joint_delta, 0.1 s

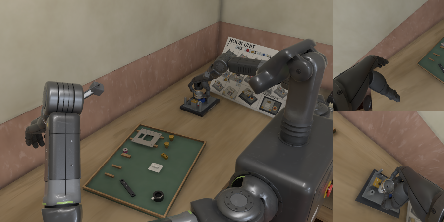R joints 85 67 -87 75 82 -50 11, 578 -477 72, 0 0 -100, 100 0 0, 25, tips 16 19 106, 17 74 107, 7 45 63, -10 42 56, -22 42 51. L joints 88 57 -42 101 71 -105 33, 480 332 326, 0 0 -100, -100 0 0, 96, tips 15 12 123, 21 -106 124, 4 -106 125, -13 -107 122, -28 -104 102. Torso joints 287. Base. Camera -129 634 845, 53 -65 -55, -78 -63 -1

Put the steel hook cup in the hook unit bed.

R475495498487498529495485t501504499i501495499r500500500l500500500 B500500500
